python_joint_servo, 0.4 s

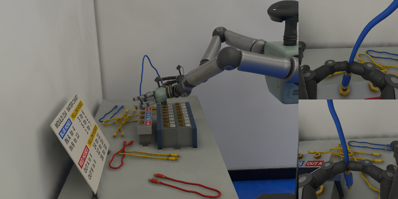R joints 117 47 -139 122 5 -61 -155, 686 -196 188, 98 6 -21, 6 -100 1, 0, tips 0 -10 130, 23 77 145, 0 7 131, -23 77 145. L joints 109 11 -129 86 -16 -49 -127, 807 -6 182, 96 -17 -21, -17 -99 0, 0, tips 0 11 129, 23 -78 145, 0 -6 132, -23 -78 145. Torso joints 620. Base. Camera 713 1766 726, 3 -95 -30, -100 -1 -5
right.servo_j([2.036, 0.822, -2.418, 2.129, 0.093, -1.069, -2.710])
right.gripper.move(0.000)
right.move_thumb(0.000, -0.010, 0.130)
right.move_index(0.023, 0.077, 0.145)
right.move_middle(0.000, 0.007, 0.131)
right.move_ring(-0.023, 0.077, 0.145)
left.servo_j([1.899, 0.189, -2.259, 1.503, -0.287, -0.862, -2.211])
left.gripper.move(0.000)
left.move_thumb(0.000, 0.011, 0.129)
left.move_index(0.023, -0.078, 0.145)
left.move_middle(0.000, -0.006, 0.132)
left.move_ring(-0.023, -0.078, 0.145)
torso.move(0.620)
base.move(0.000, 0.000, 0.000)

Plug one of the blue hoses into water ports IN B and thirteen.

right.servo_j([2.035, 0.820, -2.421, 2.128, 0.100, -1.071, -2.712])
right.gripper.move(0.001)
right.move_thumb(0.000, 0.001, 0.122)
right.move_middle(0.000, -0.009, 0.122)
left.servo_j([1.847, 0.198, -2.236, 1.477, -0.243, -0.873, -2.280])
left.move_thumb(0.000, 0.001, 0.123)
left.move_index(0.023, -0.078, 0.146)
left.move_middle(0.000, 0.009, 0.121)
left.move_ring(-0.023, -0.077, 0.145)
torso.move(0.621)
